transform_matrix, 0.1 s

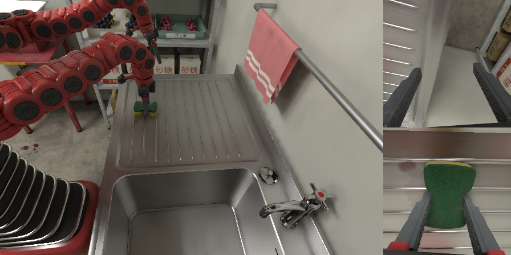R 617 146 300, 0 3 -100, 7 100 3, 45. L 662 436 376, 24 4 -97, -34 94 -4, 80. Camera 681 -527 915, 14 66 -74, 99 -12 8
right matrix: -0.997 0.073 0.000 0.617 0.073 0.997 0.035 0.146 0.002 0.035 -0.999 0.300; gripper: 0.045
left matrix: -0.910 -0.340 0.236 0.662 -0.340 0.940 0.044 0.436 -0.236 -0.040 -0.971 0.376; gripper: 0.080

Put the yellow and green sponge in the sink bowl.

right matrix: -0.997 0.072 0.002 0.601 0.072 0.997 0.038 0.182 0.000 0.038 -0.999 0.300; gripper: 0.043
left matrix: -0.910 -0.340 0.235 0.662 -0.340 0.939 0.044 0.436 -0.236 -0.040 -0.971 0.376
